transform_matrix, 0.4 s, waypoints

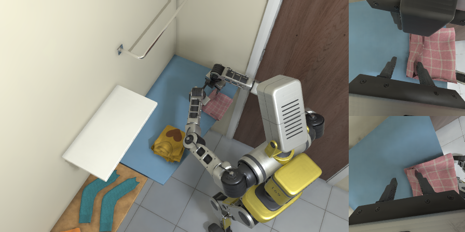R 606 -163 61, 13 -13 -98, -97 -21 -10, 54. L 588 -70 53, 23 -44 -87, -97 -17 -17, 54. Base. Camera -137 633 1554, 42 -29 -86, -57 -82 0
right matrix: 0.190 -0.973 0.133 0.606 -0.970 -0.207 -0.126 -0.163 0.150 -0.105 -0.983 0.061; gripper: 0.054
left matrix: 0.076 -0.971 0.227 0.588 -0.882 -0.171 -0.438 -0.070 0.464 -0.167 -0.870 0.053; gripper: 0.054
base: 0.000 0.000 0.000

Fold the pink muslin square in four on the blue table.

right matrix: 0.191 -0.972 0.134 0.604 -0.970 -0.207 -0.125 -0.165 0.150 -0.106 -0.983 0.090
left matrix: 0.077 -0.970 0.230 0.586 -0.882 -0.174 -0.437 -0.070 0.464 -0.169 -0.869 0.081
